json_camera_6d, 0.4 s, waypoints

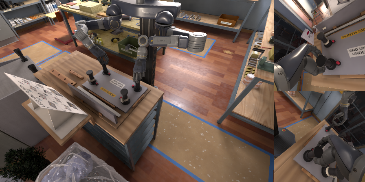R -263 -227 1034, 4 67 75, 91 29 -31, 41, tips 15 18 124, 24 74 125, 6 75 125, -10 40 64, -21 39 57. L 5 -86 894, 5 67 74, 28 -72 63, 41, tips 16 -18 124, 24 -74 126, 6 -74 125, -10 -40 64, -21 -39 57. Base. Camera 1605, -4 -67 -75
{"right": {"position": [-0.263, -0.227, 1.034], "rotation": [0.422, -0.688, 0.590, 0.906, 0.289, -0.310], "gripper": 0.041, "thumb": [0.015, 0.018, 0.124], "index": [0.024, 0.074, 0.125], "middle": [0.006, 0.075, 0.125], "ring": [-0.010, 0.040, 0.064], "little": [-0.021, 0.039, 0.057]}, "left": {"position": [0.005, -0.086, 0.894], "rotation": [-0.958, -0.181, 0.221, 0.282, -0.722, 0.632], "gripper": 0.041, "thumb": [0.016, -0.018, 0.124], "index": [0.024, -0.074, 0.126], "middle": [0.006, -0.074, 0.125], "ring": [-0.010, -0.040, 0.064], "little": [-0.021, -0.039, 0.057]}, "base": [0.000, 0.000, 0.000]}

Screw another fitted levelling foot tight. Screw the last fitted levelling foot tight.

{"right": {"position": [-0.263, -0.225, 1.034], "rotation": [0.765, -0.502, 0.404, 0.643, 0.554, -0.529], "gripper": 0.026, "thumb": [0.017, 0.037, 0.120], "index": [0.023, 0.064, 0.123], "middle": [0.006, 0.064, 0.122], "ring": [-0.010, 0.040, 0.059], "little": [-0.020, 0.040, 0.054]}, "left": {"position": [0.005, -0.085, 0.894], "rotation": [-0.648, -0.550, 0.527, 0.760, -0.505, 0.409], "gripper": 0.026, "thumb": [0.016, -0.037, 0.121], "index": [0.023, -0.062, 0.124], "middle": [0.006, -0.065, 0.123], "ring": [-0.010, -0.040, 0.059], "little": [-0.020, -0.039, 0.054]}, "base": [0.000, 0.000, 0.000]}
